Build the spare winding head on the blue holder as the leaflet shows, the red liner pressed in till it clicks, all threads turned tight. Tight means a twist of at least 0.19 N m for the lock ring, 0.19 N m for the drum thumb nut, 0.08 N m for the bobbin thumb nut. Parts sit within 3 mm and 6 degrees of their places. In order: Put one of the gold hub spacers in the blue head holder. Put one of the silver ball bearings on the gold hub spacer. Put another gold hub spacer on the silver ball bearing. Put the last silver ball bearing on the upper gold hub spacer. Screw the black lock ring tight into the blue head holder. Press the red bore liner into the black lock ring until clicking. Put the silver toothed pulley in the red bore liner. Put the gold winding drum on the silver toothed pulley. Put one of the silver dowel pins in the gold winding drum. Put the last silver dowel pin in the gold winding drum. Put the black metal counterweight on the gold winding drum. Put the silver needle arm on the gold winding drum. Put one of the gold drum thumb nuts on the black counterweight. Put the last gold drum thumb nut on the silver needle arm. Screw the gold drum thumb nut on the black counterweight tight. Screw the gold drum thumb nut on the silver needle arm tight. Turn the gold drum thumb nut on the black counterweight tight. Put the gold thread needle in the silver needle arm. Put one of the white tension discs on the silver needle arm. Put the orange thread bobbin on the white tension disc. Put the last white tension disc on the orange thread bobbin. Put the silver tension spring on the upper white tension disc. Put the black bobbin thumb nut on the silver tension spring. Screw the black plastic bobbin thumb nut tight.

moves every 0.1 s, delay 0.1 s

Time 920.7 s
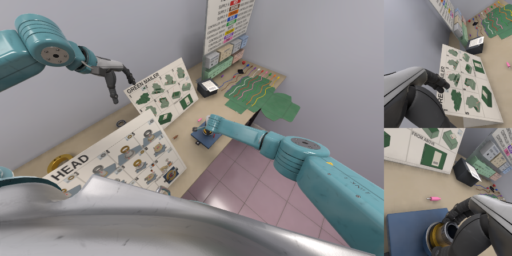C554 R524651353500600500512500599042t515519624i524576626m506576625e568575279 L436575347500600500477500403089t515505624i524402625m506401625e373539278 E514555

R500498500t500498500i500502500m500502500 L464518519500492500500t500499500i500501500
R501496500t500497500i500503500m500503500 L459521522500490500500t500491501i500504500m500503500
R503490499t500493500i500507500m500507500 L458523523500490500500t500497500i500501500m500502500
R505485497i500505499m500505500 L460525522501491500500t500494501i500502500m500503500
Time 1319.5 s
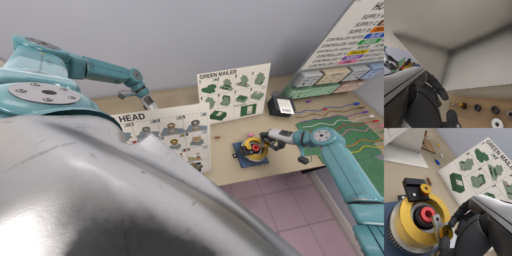C558 R593641312500600501432500574010t517531607i517569608m507544574e596579229 L451639352500600500426500567012t517472607i518434607m506456574e406545327 E539558

Rt500501498i501495498m500500498
Rm500500497
hold
R501501500500504500500i500497499m500500497
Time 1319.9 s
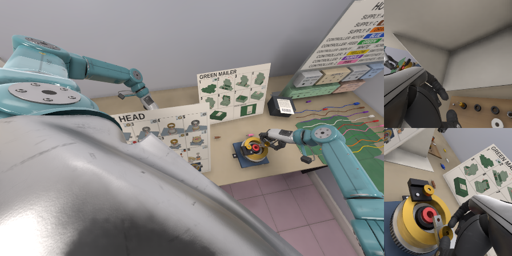C558 R592640312500600500431500572010t517530605i518566607m507544572e596579230 L451639352500600500426500567012t517472607i518434607m506456574e406545328 E539558

R501501500500514500500t500503499i500496499m500500497
R500501499500526500500m500500497
R499501499500539500500t501505499i501495499m500500497e495524470
R500501498500548500500i501494498m500500497e484530471
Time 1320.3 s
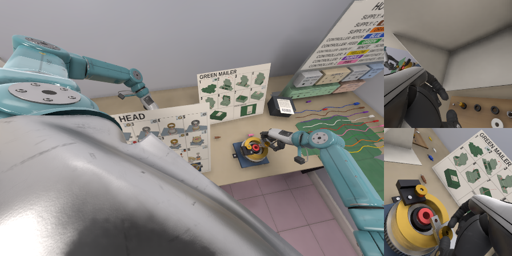C558 R592640312501600499459501591010t517530606i518566607m507544568e596584222 L451639352500600500426500567012t517472607i518434607m506456574e406545328 E539558

R500501498500552500500t501506498m500500497
R500501499501553500500t501507498i501493498
R500501499501546500500
R500501499501533500500t501506498m500500499
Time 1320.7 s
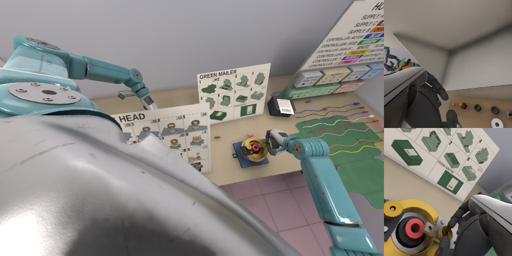C558 R592640312500600500530500596009t517531606i518566608m507544565e586594216 L451639352500600500426500567012t517472607i518434607m506456574e407545328 E539558

R501501500500509500500t500502499i500498499e496502501
R501501500500486499500t500499500i500501500m500500501
R501502500499465499500i500502500m500500501
R500502500499452500500t499498500i500503500
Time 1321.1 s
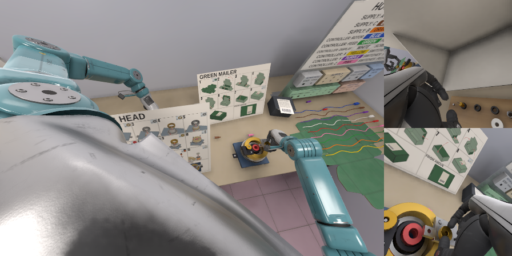C558 R592641312501600500518500598010t518530606i517566608m507544566e589592216 L451639352500600500426500567012t517472607i518434607m506456574e407545328 E539558

R500501501499448501500t499497500i500503500
R501500501500449501500
R501498502501455501500t501505500i499500500m500499508
R500498502501463501500t501505500
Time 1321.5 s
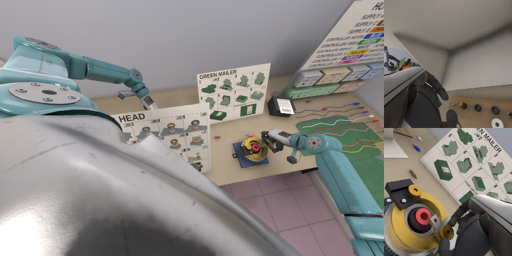C558 R593641312501600500449501586013t517528606i517569608m507544567e596582224 L451639352500600500426500567012t517472607i518434607m506456574e406545328 E539558

R499499501t501504500
R499499500500505500500t500498500i500499500
R499500499500527500500t500500499i501497499m500501499
R499500499500542500500m500500498e490527471
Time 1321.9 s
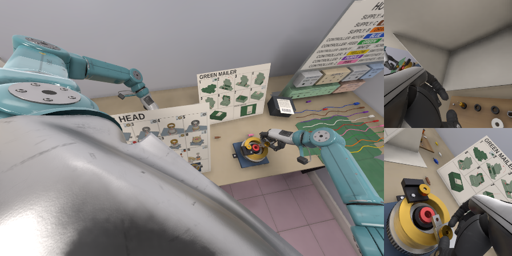C558 R593641312501600500450501586011t518530606i517568608m507543573e596582224 L451639352500600500426500567012t517472607i518434607m506456574e406545328 E539558

R499500499500549500500t500502499i500496499m500500497
R500500500501553500500t500502499i500497499m500500497e473529482
R501500500501551500500
R501500499501543500500m500500498e473517500
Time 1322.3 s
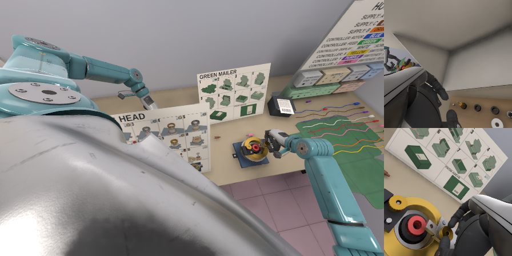C558 R592641312499600500519500598010t517530606i517566607m507544570e586594216 L451639352500600500426500567012t517472607i518434607m506456574e407545328 E539558

R501500499500527499500i500499500m500500499
R501501500500502499500t500501500m500500501
R501501500500479499500t500499500i500501500
R501501500499460500500t500498500i500502500
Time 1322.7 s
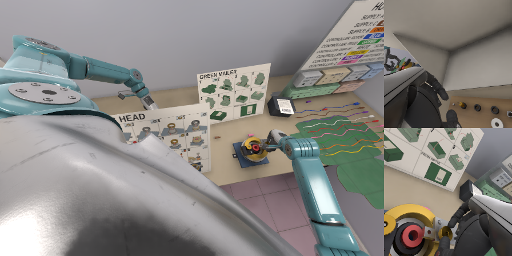C558 R593641312501600500528500596009t517530606i518566607m507543570e585595216 L451640352500600500426500567012t517472607i518434607m506456574e407545328 E539558

R500501501499450500500t499497500i499503500
R500500501500447500500i500502500
R501500501500449501500t500502501i500499501m500500504
R501499501500456501500t501504501i501496501
